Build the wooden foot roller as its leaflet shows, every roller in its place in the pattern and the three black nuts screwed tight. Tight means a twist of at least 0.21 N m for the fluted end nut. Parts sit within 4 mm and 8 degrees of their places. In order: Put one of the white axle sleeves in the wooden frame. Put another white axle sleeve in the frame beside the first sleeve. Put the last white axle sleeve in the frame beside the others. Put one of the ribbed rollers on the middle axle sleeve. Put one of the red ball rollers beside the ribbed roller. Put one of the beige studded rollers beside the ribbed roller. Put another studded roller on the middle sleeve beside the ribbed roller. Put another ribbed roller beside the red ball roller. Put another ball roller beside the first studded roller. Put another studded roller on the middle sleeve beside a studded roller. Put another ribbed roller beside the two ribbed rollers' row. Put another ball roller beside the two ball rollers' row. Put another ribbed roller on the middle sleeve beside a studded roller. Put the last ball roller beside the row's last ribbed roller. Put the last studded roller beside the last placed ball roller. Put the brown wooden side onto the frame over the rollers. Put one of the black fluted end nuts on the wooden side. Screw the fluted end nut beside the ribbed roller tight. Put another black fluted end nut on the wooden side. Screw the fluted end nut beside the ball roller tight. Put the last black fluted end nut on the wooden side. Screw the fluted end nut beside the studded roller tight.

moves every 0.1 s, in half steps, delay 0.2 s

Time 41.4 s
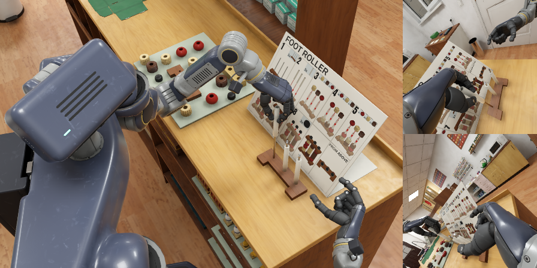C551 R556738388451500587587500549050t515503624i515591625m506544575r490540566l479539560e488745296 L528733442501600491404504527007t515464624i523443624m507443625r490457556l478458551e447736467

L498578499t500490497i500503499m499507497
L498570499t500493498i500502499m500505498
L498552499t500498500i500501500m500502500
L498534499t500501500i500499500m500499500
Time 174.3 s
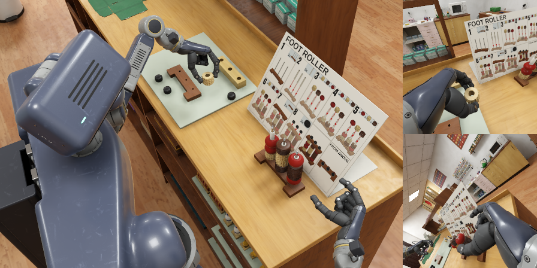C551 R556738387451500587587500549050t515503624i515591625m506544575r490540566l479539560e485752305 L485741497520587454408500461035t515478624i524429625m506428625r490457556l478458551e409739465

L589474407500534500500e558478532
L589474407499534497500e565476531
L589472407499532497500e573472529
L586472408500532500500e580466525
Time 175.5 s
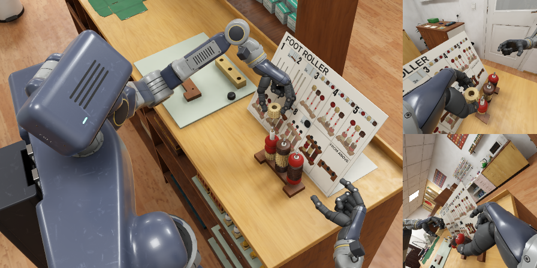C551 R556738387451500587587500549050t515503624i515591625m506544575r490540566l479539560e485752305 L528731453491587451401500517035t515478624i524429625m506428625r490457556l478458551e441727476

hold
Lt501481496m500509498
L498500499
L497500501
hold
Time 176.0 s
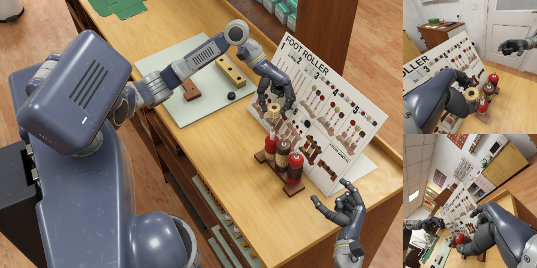C551 R556738387451500587587500549050t515503624i515591625m506544575r490540566l479539560e485752305 L528731453492587451401500516035t515478624i524429625m506428625r490457556l478458551e441727475

Lt501482496i499509498
Lt501483496m500508498
Lt501484496
L497500489i499508498
L492500473t501484497
L491508463
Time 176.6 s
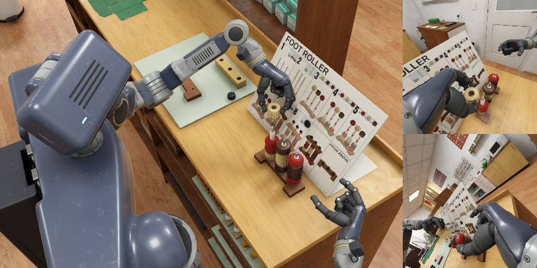C551 R556738387451500587587500549050t515503624i515591625m506544575r490540566l479539560e485752305 L528731453492587451401500516035t515479624i524429625m506428625r490457556l478458551e441727475

L491518463t501483496i498509498
L494532474
L495540488
L497544496
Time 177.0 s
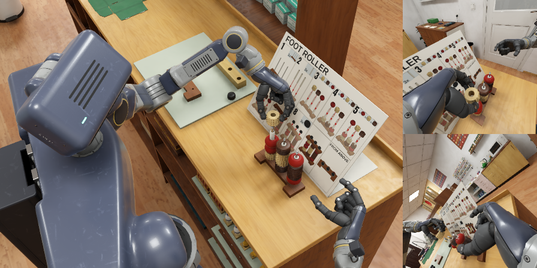C551 R556738387451500587587500549050t515503624i515591625m506544575r490540566l479539560e485752305 L527736445492587451401500516035t515479624i523429625m506428625r490457556l478458551e439731472

L498542499
L498538499t501491498i500504499m500504499
L498536499t500500501i500501500m500501500
L498526499t500501500i500498500m500498500
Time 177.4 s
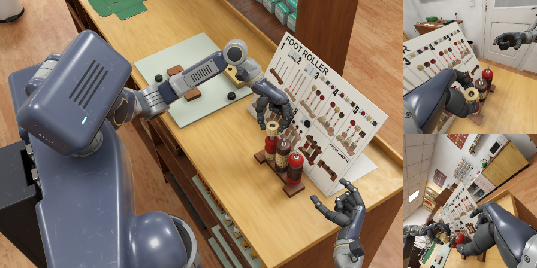C551 R556738387451500587587500549050t515503624i515591625m506544575r490540566l479539560e485752305 L527744445492587451401500516035t515479624i523429625m506428625r490457556l478458551e437736468

L498512499t500502500i500497500m500497500
Lt500502499m500497500
hold
Lt500501500i500499500r500501502l500501501
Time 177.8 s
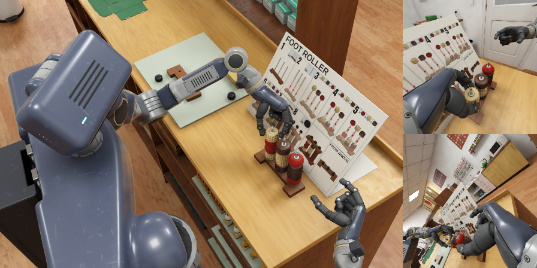C551 R556738387451500587587500549050t515503624i515591625m506544575r490540566l479539560e485752305 L527749445492587451401500516042t515482624i523426625m506425626r490457556l478458551e436737467

Lr500503503l501503503
Li500499500r500502506l500502505
L497486501r500501504l500501503e501490510
L497466501l500500502e505482516
L495440504t500504500i500495500m500495500r500500502l501500502e513474523
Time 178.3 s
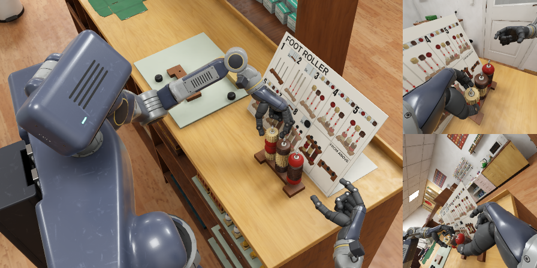C551 R556738387451500587587500549050t515503624i515591625m506544575r490540566l479539560e485752305 L527748445492587451401500516043t515483624i523425625m506424626r490460561l478461555e436737468

L492412507e519462533
L472424530504494500500r500500502
L443470567512486502500r500500502l500500502
L422510592517480502500r500500502
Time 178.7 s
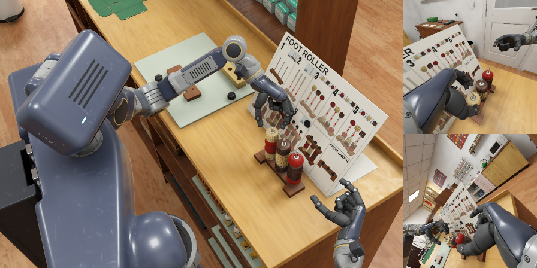C551 R556738387451500587587500549050t515503624i515591625m506544575r490540566l479539560e485752305 L524733448493588452401500515051t515486624i523420625m506420626r490460563l479461557e437730474

L417526598517480502500r500500502l500500502
L419532599517480502500e429514493
L420532600517480502500
L421532598518480505500
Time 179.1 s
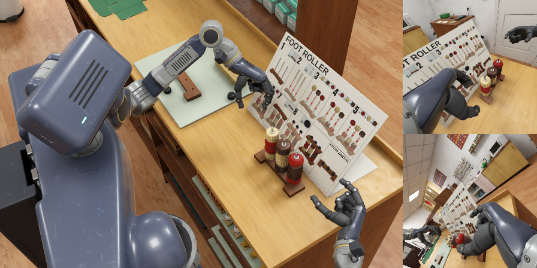C551 R556738387451500587587500549050t515503624i515591625m506544575r490540566l479539560e485752305 L507737470498593463400497499052t515487624i523420625m506419626r490460566l478461559e422734473

L421530596518480505500
L420532597519480503500e449508481
L420532597519480503500e452504483
L421532598517480502500e459504482
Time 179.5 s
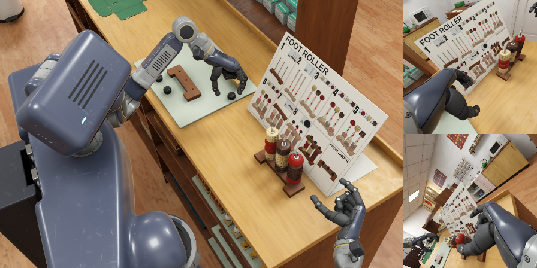C551 R556738387451500587587500549050t515503624i515591625m506544575r490540566l479539560e485752305 L490745492500597475402496483052t515487624i523420625m506419626r490460566l478461560e410737468

L422530597517480502500e466504484
L422530597519480503500e471502486
L422532597519480503500e473500490
L425532591517480502500e478498490
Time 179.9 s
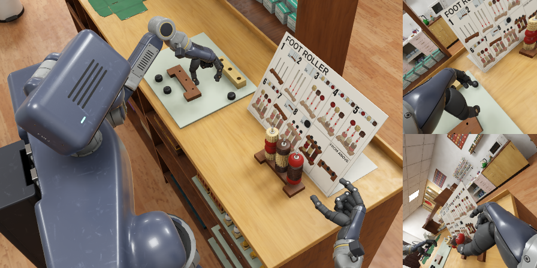C551 R556738387451500587587500549050t515503624i515591625m506544575r490540566l479539560e485752305 L473752514501599488405497468052t515487624i523420625m506419626r490460566l478461560e402737465

L432534584517482502500e484500491
L450536559512488502500
L472538530506492501500
L493528510
